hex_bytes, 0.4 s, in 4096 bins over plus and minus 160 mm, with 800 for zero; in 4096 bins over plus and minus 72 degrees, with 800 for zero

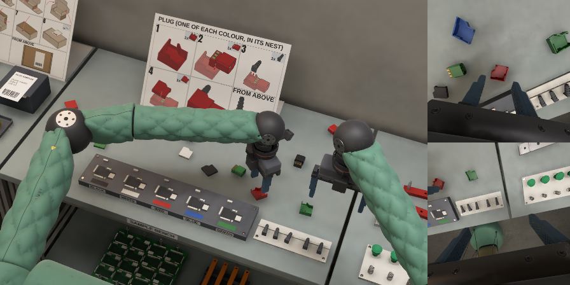R 355 1305 1055, 0 100 0, 93 0 -36, 110. L 194 1471 1246, 0 100 0, 44 0 -90, 49. Base. Camera 1532, 3 73 69, 100 -5 0

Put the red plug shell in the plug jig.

7FD7FC7FD80080080000080F8158788008008008D0800800800
